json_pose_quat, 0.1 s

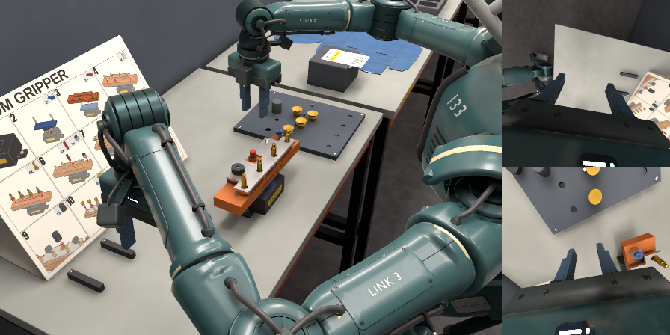R 546 -155 95, -1 -1 -100, -98 21 1, 38. L 435 362 171, 1 1 -100, 100 -2 1, 76. Base. Camera 76 758 699, 37 -71 -60, -89 -46 0
{"right": {"position": [0.546, -0.155, 0.095], "rotation": [0.006, 0.630, -0.777, 0.001], "gripper": 0.038}, "left": {"position": [0.435, 0.362, 0.171], "rotation": [0.001, -0.714, -0.700, -0.009], "gripper": 0.076}, "base": [0.000, 0.000, 0.000]}

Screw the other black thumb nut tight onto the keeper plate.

{"right": {"position": [0.564, -0.205, 0.085], "rotation": [0.005, 0.795, -0.607, -0.002]}}
